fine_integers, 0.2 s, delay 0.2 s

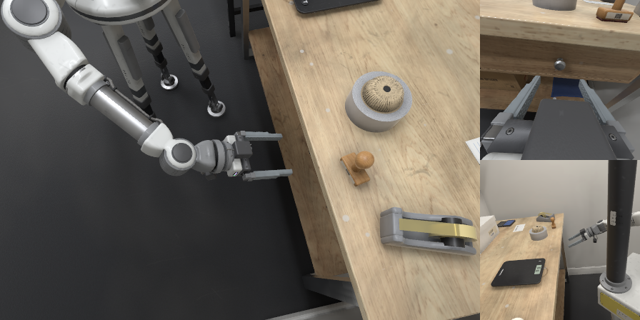R 209 646 75, -64 64 -42, 71 71 0, 80. Camera 462 718 716, -28 -21 -94, -55 84 -3
20900,64633,7531,-7827,-18892,-5025,8000

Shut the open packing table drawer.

done
